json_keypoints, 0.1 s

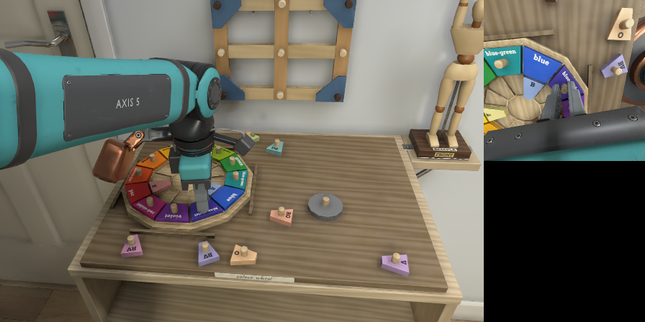R 581 -82 58, 0 0 -100, -97 -23 0, 14. Camera 81 -276 541, 78 18 -60, 20 -98 -4
{"arm": {"points": [581.7, -82.0, 177.6, 597.6, -78.3, 57.6, 564.8, -86.1, 57.7]}}

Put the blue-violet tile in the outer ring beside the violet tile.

{"arm": {"points": [581.6, -81.5, 176.6, 601.9, -76.9, 56.5, 560.5, -86.6, 56.7]}}
